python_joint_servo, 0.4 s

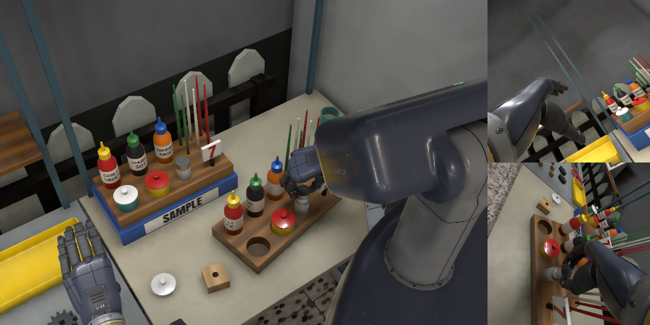R joints 81 8 -32 111 43 -103 -82, 351 -365 109, 15 -15 -98, 71 70 0, 24, tips 15 25 124, 24 65 126, 6 64 124, -10 42 56, -22 42 51. L joints -46 -9 41 112 82 -24 -71, 507 80 254, 75 -43 -50, -43 25 -87, 96, tips 15 12 123, 21 -106 124, 4 -106 125, -13 -107 122, -28 -104 102. Torso joints 640. Base. Camera 2 336 1070, 39 -54 -75, -81 -59 0
right.servo_j([1.417, 0.136, -0.558, 1.930, 0.755, -1.801, -1.437])
right.gripper.move(0.024)
right.move_thumb(0.015, 0.025, 0.124)
right.move_index(0.024, 0.065, 0.126)
right.move_middle(0.006, 0.064, 0.124)
right.move_ring(-0.010, 0.042, 0.056)
right.move_little(-0.022, 0.042, 0.051)
left.servo_j([-0.807, -0.166, 0.724, 1.946, 1.426, -0.419, -1.237])
left.gripper.move(0.096)
left.move_thumb(0.015, 0.012, 0.123)
left.move_index(0.021, -0.106, 0.124)
left.move_middle(0.004, -0.106, 0.125)
left.move_ring(-0.013, -0.107, 0.122)
left.move_little(-0.028, -0.104, 0.102)
torso.move(0.640)
base.move(0.000, 0.000, 0.000)

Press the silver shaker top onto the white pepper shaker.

right.servo_j([1.423, 0.128, -0.552, 1.924, 0.751, -1.796, -1.454])
right.gripper.move(0.009)
right.move_thumb(0.018, 0.048, 0.117)
right.move_index(0.022, 0.050, 0.121)
right.move_middle(0.005, 0.055, 0.122)
right.move_ring(-0.010, 0.041, 0.057)
